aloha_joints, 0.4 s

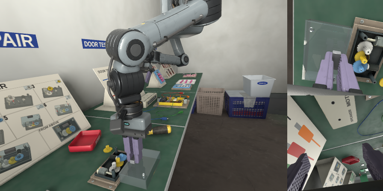R joints -24 4 -33 128 -18 -70 -8, 291 49 160, 35 51 -79, -82 58 0, 94. L joints 13 68 -25 56 -69 -12 -55, 334 677 55, 0 0 -100, 90 -44 0, 13. Torso joints 512. Base. Camera 309 1042 320, -3 -97 -25, -100 5 -7
[0.234, 1.187, -0.445, 0.978, -1.204, -0.205, -0.952, 0.14, -0.425, 0.067, -0.575, 2.239, -0.309, -1.222, -0.132, 1.00, 0.512, 0.000, 0.000, 0.000]

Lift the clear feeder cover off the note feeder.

[0.260, 1.153, -0.468, 0.922, -1.183, -0.214, -0.990, 0.27, -0.425, 0.068, -0.575, 2.239, -0.308, -1.221, -0.132, 1.00, 0.512, 0.000, 0.000, 0.000]
